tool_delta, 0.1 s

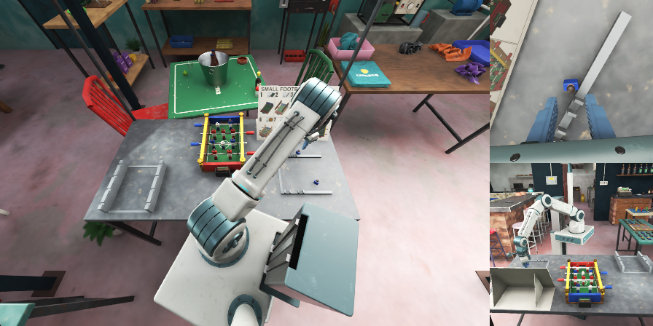R 300 730 609, 0 100 0, 52 0 -85, 32. Base. Head -67 56. Camera 812, 0 83 56, 100 0 0

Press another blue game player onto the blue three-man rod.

R500500500500500500500 E500500
